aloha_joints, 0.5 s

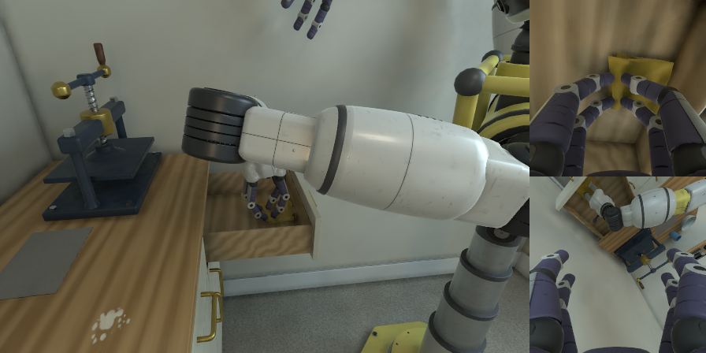R joints 159 10 -123 81 -27 60 136, 654 87 1360, 39 42 -82, -20 91 36, 202, tips 29 -117 235, 29 116 235, -29 116 235, -29 -116 235. L joints 103 32 -114 99 -79 70 -60, 684 190 704, -3 -5 -100, -55 -83 6, 12, tips 30 18 235, 29 -20 234, -29 -19 235, -29 18 235. Torso joints 483. Camera 82 948 1350, 56 -69 -46, -78 -62 -1
[1.794, 0.553, -1.981, 1.732, -1.374, 1.223, -1.053, 0.06, 0.030, 0.018, 0.235, 0.029, -0.020, 0.234, -0.029, -0.019, 0.235, -0.029, 0.018, 0.235, 2.770, 0.177, -2.140, 1.412, -0.476, 1.053, 2.378, 1.00, 0.029, -0.117, 0.235, 0.029, 0.116, 0.235, -0.029, 0.116, 0.235, -0.029, -0.116, 0.235, 0.483]

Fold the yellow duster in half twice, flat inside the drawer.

[1.801, 0.536, -1.988, 1.747, -1.393, 1.226, -1.016, 0.00, 0.030, 0.008, 0.235, 0.029, -0.010, 0.235, -0.029, -0.009, 0.235, -0.029, 0.007, 0.234, 2.770, 0.176, -2.140, 1.411, -0.476, 1.052, 2.378, 1.00, 0.029, -0.117, 0.235, 0.029, 0.116, 0.235, -0.029, 0.116, 0.235, -0.029, -0.116, 0.235, 0.483]
